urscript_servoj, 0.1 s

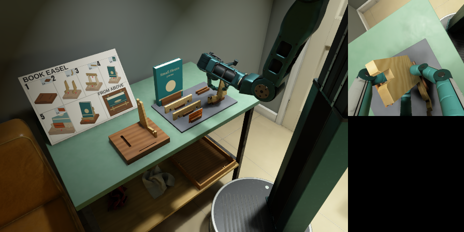R joints 38 3 96 -59 -84 -116, 244 -318 882, -28 -25 -93, 27 91 -33, 19, tips 0 -18 152, 15 9 152, -16 9 152. Torso joints 772. Base. Camera 376 700 1526, 8 -77 -63, -100 -8 -3
servoj([0.6673, 0.0527, 1.6678, -1.0242, -1.4741, -2.0213])
rq_move(222)
set_thumb([0.000, -0.018, 0.152])
set_index([0.015, 0.009, 0.152])
set_middle([-0.016, 0.009, 0.152])
set_torso([0.772])
set_base([0.000, 0.000, 0.0000])

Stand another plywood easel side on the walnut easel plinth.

rq_move(255)
set_thumb([0.000, -0.010, 0.149])
set_index([0.007, 0.004, 0.147])
set_middle([-0.007, 0.004, 0.147])
set_base([0.000, 0.000, 0.0001])
